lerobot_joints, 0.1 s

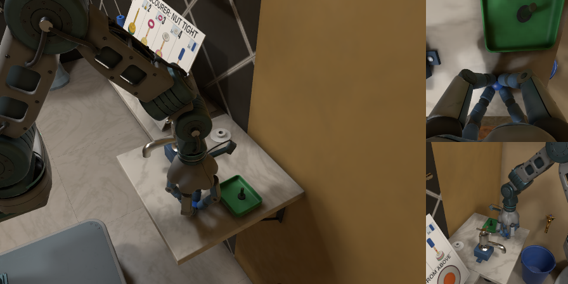R joints 65 -51 26 122 0 32 117, 451 -232 18, 0 0 -100, -67 -75 0, 16, tips 0 -16 157, 16 0 157, 0 19 156, -19 0 157. Torso joints 502. Camera 245 -700 705, 34 63 -69, 88 -47 1
{"j1.pos": 65.1, "j2.pos": -50.7, "j3.pos": 26.4, "j4.pos": 121.6, "j5.pos": -0.2, "j6.pos": 32.0, "j7.pos": 117.3, "grip.pos": 10, "thumb_x.pos": 0.0, "thumb_y.pos": -15.7, "thumb_z.pos": 157.0, "index_x.pos": 16.0, "index_y.pos": 0.0, "index_z.pos": 156.9, "middle_x.pos": 0.0, "middle_y.pos": 18.9, "middle_z.pos": 156.4, "ring_x.pos": -18.6, "ring_y.pos": 0.0, "ring_z.pos": 156.8, "t1.pos": 502.3}

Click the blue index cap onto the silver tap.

{"j1.pos": 64.7, "j2.pos": -50.4, "j3.pos": 22.6, "j4.pos": 121.6, "j5.pos": 0.0, "j6.pos": 35.9, "j7.pos": 117.3, "grip.pos": 0, "thumb_x.pos": 0.0, "thumb_y.pos": -8.5, "thumb_z.pos": 153.4, "index_x.pos": 4.4, "index_y.pos": 0.0, "index_z.pos": 151.0, "middle_x.pos": 0.0, "middle_y.pos": 8.3, "middle_z.pos": 151.1, "ring_x.pos": -7.1, "ring_y.pos": 0.0, "ring_z.pos": 151.2, "t1.pos": 502.4}
